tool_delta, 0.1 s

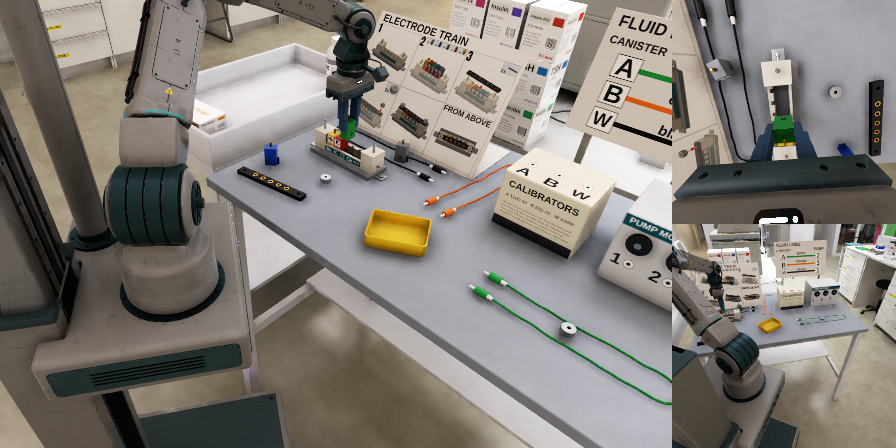R 49 535 1046, 0 100 0, -69 0 -73, 27. Base. Camera 637, 2 62 78, 100 -4 0

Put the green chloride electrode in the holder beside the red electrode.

R503498512499499500473 B500500500
